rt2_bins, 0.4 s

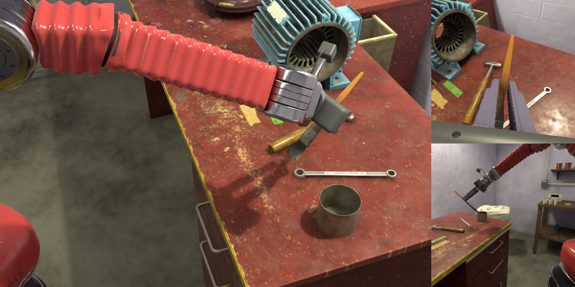R 597 611 195, 8 77 -63, 93 -28 -22, 16. Camera 771 -170 834, -36 63 -69, 89 46 -4

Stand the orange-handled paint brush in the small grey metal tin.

0 147 105 149 177 111 154 255
